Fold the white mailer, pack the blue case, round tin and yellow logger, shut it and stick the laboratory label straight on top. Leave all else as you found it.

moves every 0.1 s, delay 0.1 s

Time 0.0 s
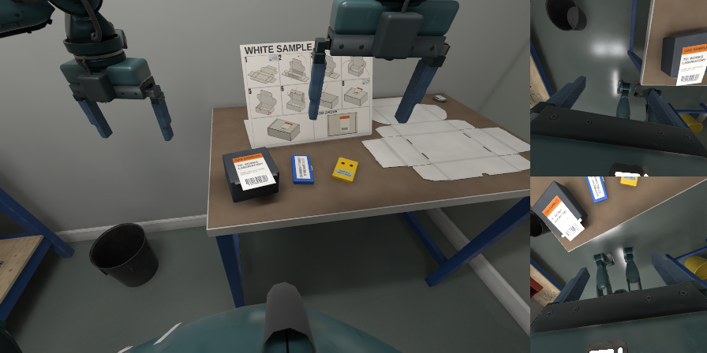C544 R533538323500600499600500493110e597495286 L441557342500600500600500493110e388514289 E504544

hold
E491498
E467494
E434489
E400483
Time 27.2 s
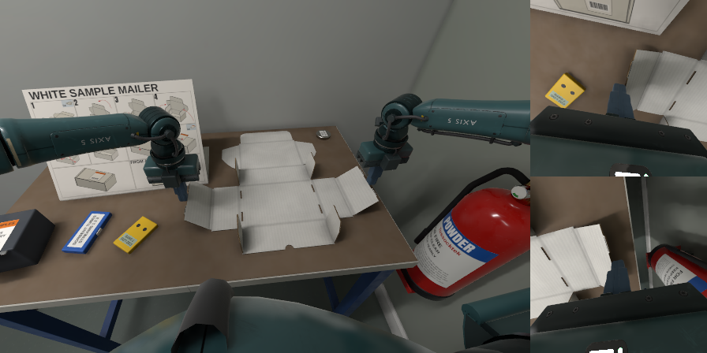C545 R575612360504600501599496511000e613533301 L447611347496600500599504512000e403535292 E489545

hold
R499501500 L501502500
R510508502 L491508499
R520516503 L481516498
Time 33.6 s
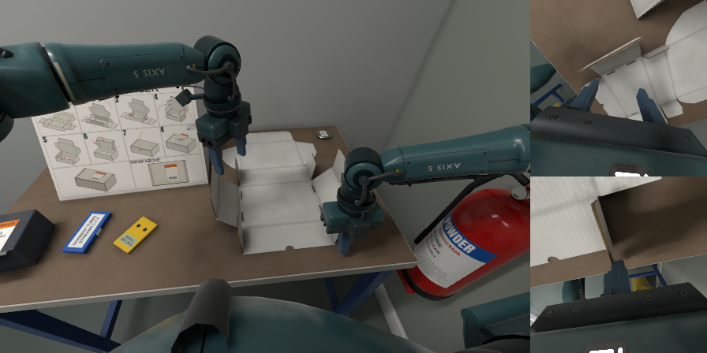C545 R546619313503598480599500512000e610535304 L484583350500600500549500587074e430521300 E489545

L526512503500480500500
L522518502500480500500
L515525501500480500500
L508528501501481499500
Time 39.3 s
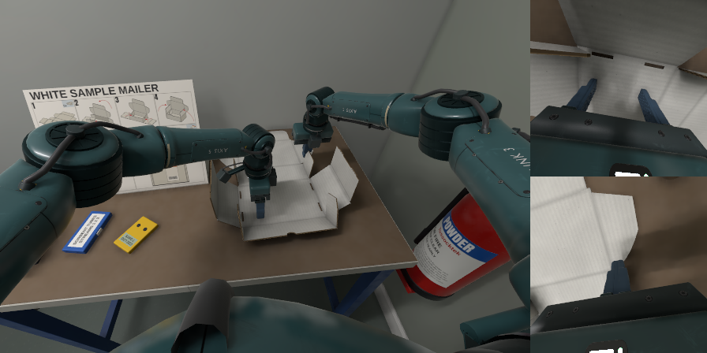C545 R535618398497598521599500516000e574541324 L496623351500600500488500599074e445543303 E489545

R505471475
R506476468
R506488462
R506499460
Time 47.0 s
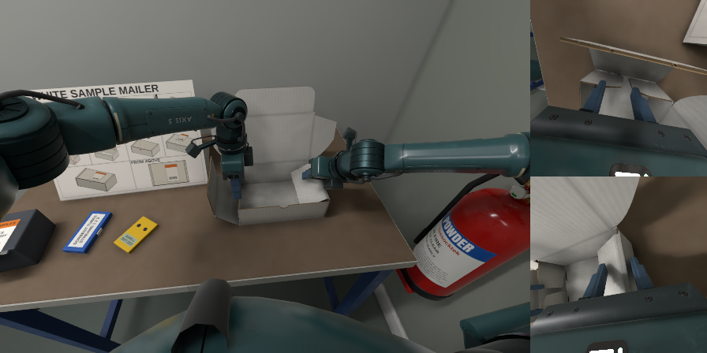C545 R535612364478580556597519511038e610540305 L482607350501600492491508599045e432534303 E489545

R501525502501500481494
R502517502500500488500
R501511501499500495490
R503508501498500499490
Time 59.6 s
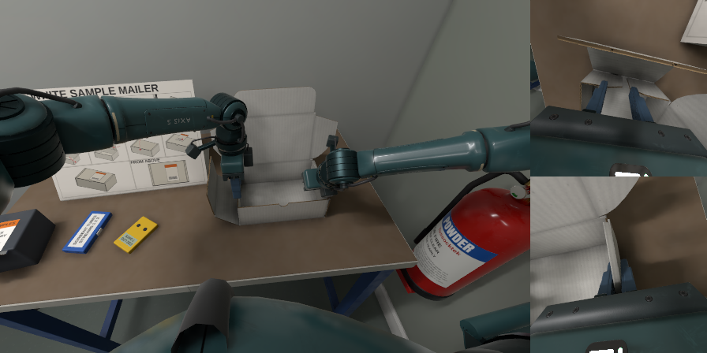C545 R538619364498584555599494512010e603540311 L482607351500600494491506599039e431533303 E489545

R502517503
R501521504500501495505
R502528505
R502528504
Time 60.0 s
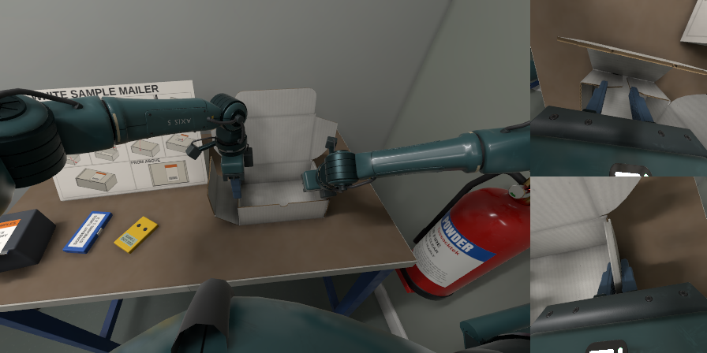C545 R538620365498583556599494513012e602542312 L482607352500600495491505599039e431533303 E489545

R502526504499501495505
hold
hold
hold
hold
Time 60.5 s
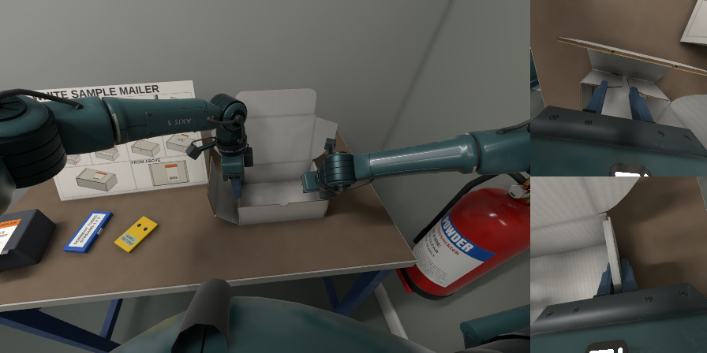C545 R538621365498583555599493513011e602542312 L482607352501600495491505599039e431533304 E489545

R502523505500502495510
R503523505500502494506
hold
hold
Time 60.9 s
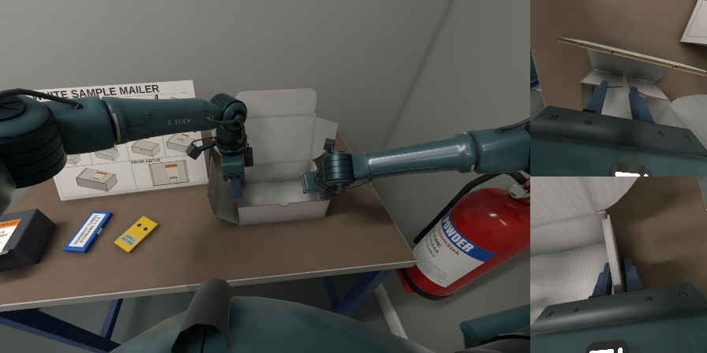C545 R539622365501585553599491513017e601542313 L482607352501600495491505599039e431533303 E489545

hold
hold
hold
hold
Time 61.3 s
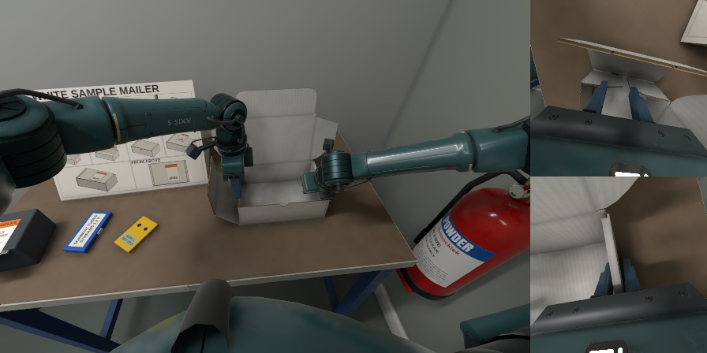C545 R539622365502585553599490513017e601542313 L482607351501600495491505599039e431533303 E489545

R502522508504501496500
R503524509505501494500
R503524509505502494500
hold
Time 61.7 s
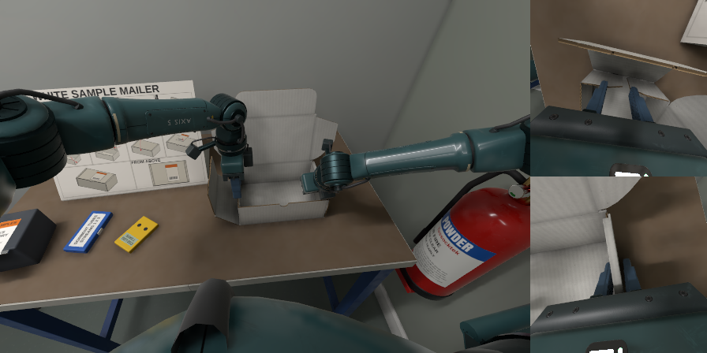C545 R539622365503584554598487514018e600542314 L482607352501600495491505599039e431534304 E489545

hold
hold
R501511504503503500500
R500499501502503504495
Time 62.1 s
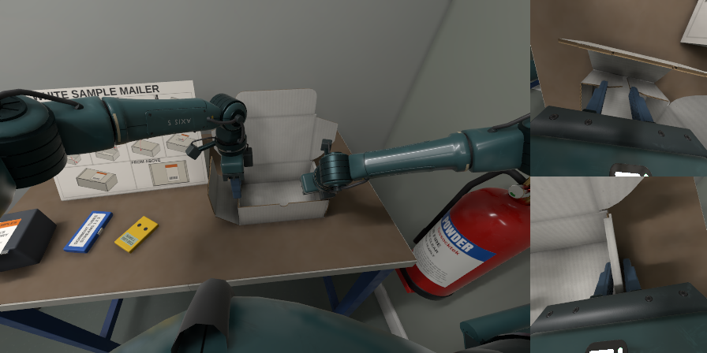C545 R539622365503584554598487514018e601541313 L482607352501600495491505599039e431533304 E489545

R498494501503503508500
R497492501504502510485
R497495501504501507500
R499498502503500503500
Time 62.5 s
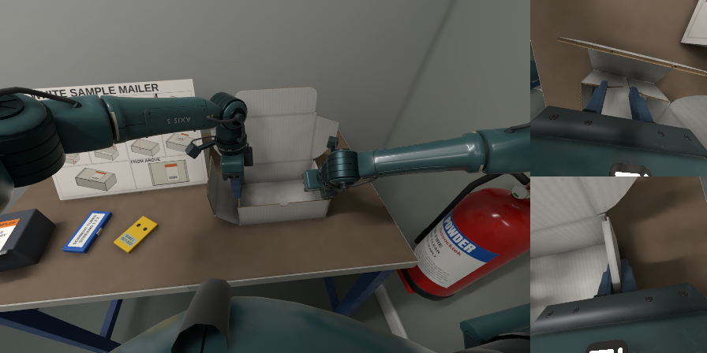C545 R539620363495584554599499511009e605541309 L482607350500600494491506599039e431533302 E489545

hold
hold
R499501502
R499503502
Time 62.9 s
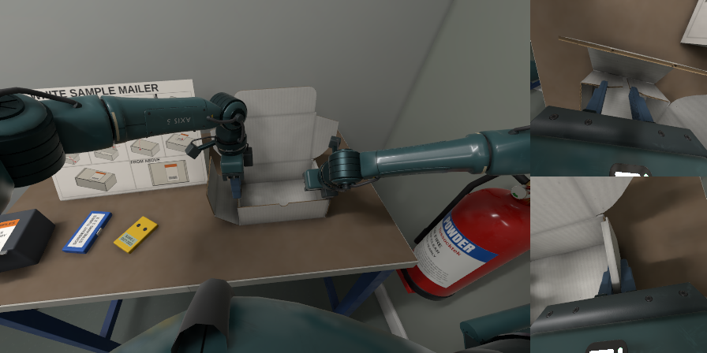C545 R539620363495584554599499511009e604541309 L482607350500600494491506599039e431533302 E489545

R499503501
hold
hold
R499503501e500500500 L498496502504505500519
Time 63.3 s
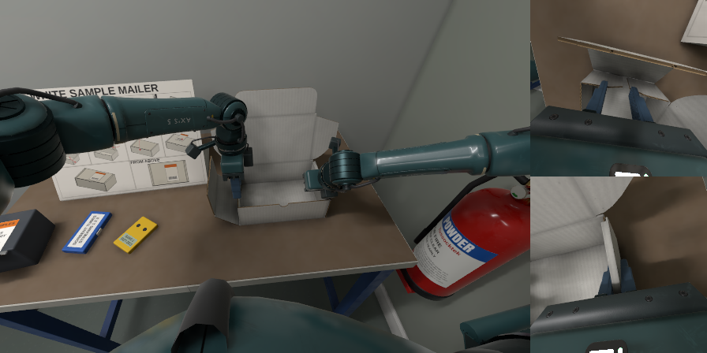C545 R538620363494584554599500511009e605542309 L482607350500600494491506599039e431533302 E489545

R499504501 L496483503507510499500
L494475504510513499500
L493473504511515499500
L492475504511516499500
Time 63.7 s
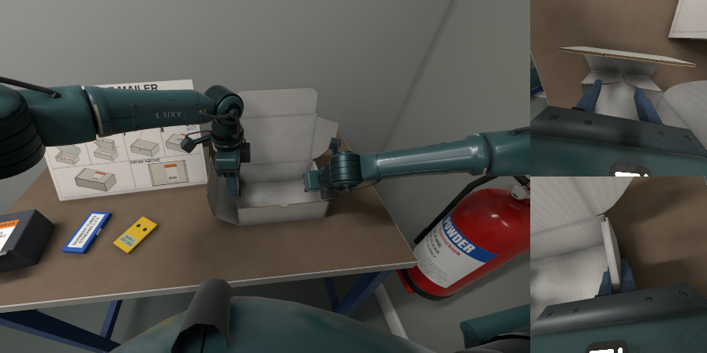C545 R538621364493583555599500512009e605541309 L480600351501600504505496600058e425526300 E489545

L492476505511515499500
L492477504511515499500
L492477504511515499500
L489478503511516499500
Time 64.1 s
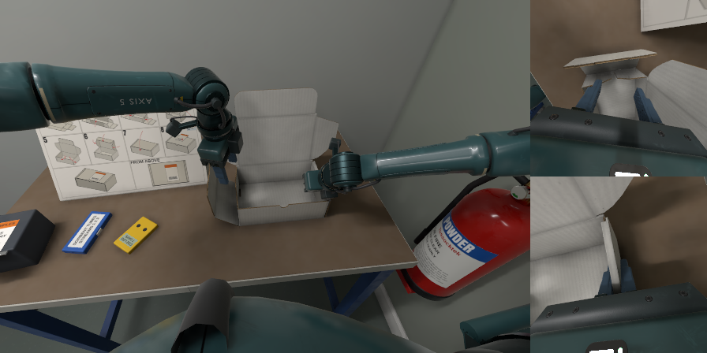C545 R538621364493583555599500512009e605541309 L477590353505598520527480594058e416520296 E489545

L486480502511516499500
L482487500511515499500e472492483
L480496498511515499500
L479504496510515499500
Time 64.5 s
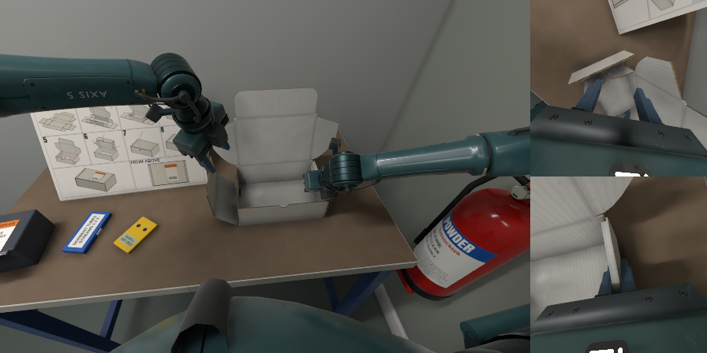C545 R538620364493583555599500512009e605541309 L470582353512593533546465581058e404517289 E489545

L480510496510515499500
L481513496511515499500
L482514497511515499500
L482515499511515499500
